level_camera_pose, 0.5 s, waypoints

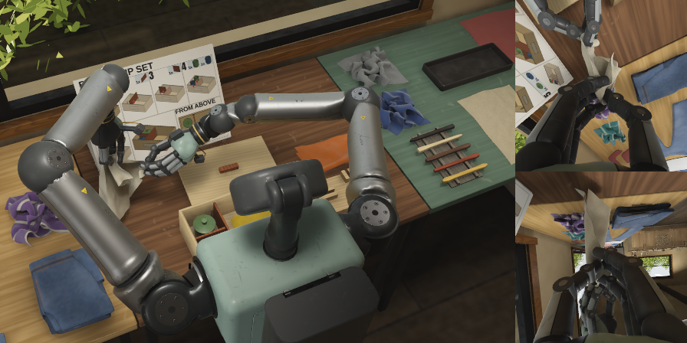R -212 1356 1081, -81 44 -39, 43 -1 -90, 0, tips 0 -8 146, 23 -3 145, 0 8 149, -23 -3 145. L -302 1292 1059, 0 100 1, -12 1 -99, 0, tips 0 9 145, 23 2 145, 0 -8 148, -23 3 145. Base. Camera 1554, 4 78 62, 100 -5 0
R447839520419544461543499410000t500500500i500500500m500500500r500500500 L425823515500600501488501401000t500500500i500500500m500500500r500500500 B500500500

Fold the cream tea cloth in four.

R451832523422550462543499410000t500510496m500490496 Lt500493497m500509497
